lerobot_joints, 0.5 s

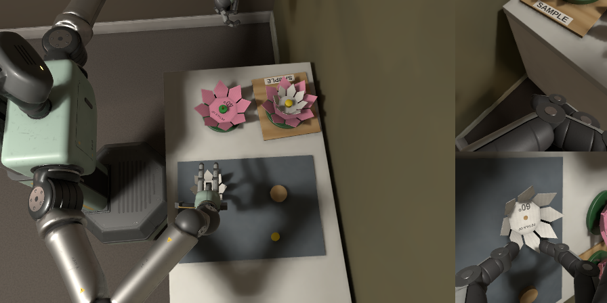R joints 121 64 -115 118 -62 26 65, 475 -214 127, 3 45 -89, 6 89 45, 24, tips 0 -24 145, 23 103 129, 0 17 146, -23 103 129. L joints 82 74 -75 80 -62 18 140, 639 462 109, 50 -41 -76, -73 -67 -13, 0, tips 0 8 133, 23 39 43, 0 15 56, -23 40 39. Torso joints 598. Base. Camera 518 -446 1291, 2 31 -95, 100 -9 0
{"right_j1.pos": 121.1, "right_j2.pos": 63.7, "right_j3.pos": -115.0, "right_j4.pos": 118.1, "right_j5.pos": -61.7, "right_j6.pos": 26.5, "right_j7.pos": 64.6, "right_grip.pos": 19, "right_thumb_x.pos": 0.0, "right_thumb_y.pos": -23.9, "right_thumb_z.pos": 145.1, "right_index_x.pos": 23.0, "right_index_y.pos": 102.6, "right_index_z.pos": 129.2, "right_middle_x.pos": 0.0, "right_middle_y.pos": 17.4, "right_middle_z.pos": 146.3, "right_ring_x.pos": -23.0, "right_ring_y.pos": 103.1, "right_ring_z.pos": 128.7, "left_j1.pos": 81.6, "left_j2.pos": 73.9, "left_j3.pos": -74.7, "left_j4.pos": 80.0, "left_j5.pos": -62.0, "left_j6.pos": 17.7, "left_j7.pos": 140.0, "left_grip.pos": 0, "left_thumb_x.pos": 0.0, "left_thumb_y.pos": 7.9, "left_thumb_z.pos": 133.4, "left_index_x.pos": 23.0, "left_index_y.pos": 39.5, "left_index_z.pos": 43.5, "left_middle_x.pos": 0.0, "left_middle_y.pos": 15.0, "left_middle_z.pos": 55.8, "left_ring_x.pos": -23.0, "left_ring_y.pos": 39.9, "left_ring_z.pos": 39.3, "t1.pos": 597.9, "forward.pos": 0.0, "left.pos": 0.0, "turn_left.pos": 0.0}

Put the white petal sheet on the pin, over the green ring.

{"right_j1.pos": 118.5, "right_j2.pos": 69.9, "right_j3.pos": -117.2, "right_j4.pos": 116.2, "right_j5.pos": -61.3, "right_j6.pos": 27.3, "right_j7.pos": 53.5, "right_grip.pos": 18, "right_thumb_x.pos": 0.0, "right_thumb_y.pos": -20.8, "right_thumb_z.pos": 144.4, "right_index_x.pos": 23.0, "right_index_y.pos": 102.1, "right_index_z.pos": 129.5, "right_middle_x.pos": 0.0, "right_middle_y.pos": 19.4, "right_middle_z.pos": 146.3, "right_ring_x.pos": -23.0, "right_ring_y.pos": 102.3, "right_ring_z.pos": 129.5, "left_j1.pos": 81.6, "left_j2.pos": 73.9, "left_j3.pos": -74.7, "left_j4.pos": 80.0, "left_j5.pos": -62.0, "left_j6.pos": 17.7, "left_j7.pos": 140.0, "left_grip.pos": 0, "left_thumb_x.pos": 0.0, "left_thumb_y.pos": 3.2, "left_thumb_z.pos": 132.5, "left_index_x.pos": 23.0, "left_index_y.pos": 11.6, "left_index_z.pos": 22.0, "left_middle_x.pos": 0.0, "left_middle_y.pos": -1.9, "left_middle_z.pos": 24.3, "left_ring_x.pos": -23.0, "left_ring_y.pos": 5.2, "left_ring_z.pos": 19.4, "t1.pos": 597.9, "forward.pos": 0.0, "left.pos": 0.0, "turn_left.pos": 0.0}
